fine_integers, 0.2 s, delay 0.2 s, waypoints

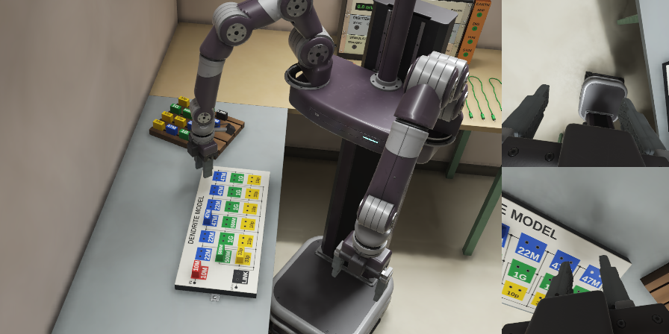R 304 -376 91, 0 1 -100, -34 -94 -1, 38. L 502 241 252, 0 0 -100, 0 -100 0, 94. Base. Camera 1270 464 1270, -61 -42 -67, -60 80 4
30353,-37555,9085,-30875,5332,60,3780,50246,24144,25229,31411,-1,-36,9400,0,0,0

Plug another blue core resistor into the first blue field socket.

26178,-41838,9017,-29745,10070,43,3703,50269,24174,25208,31414,-2,-27,9400,-9,-11,-6
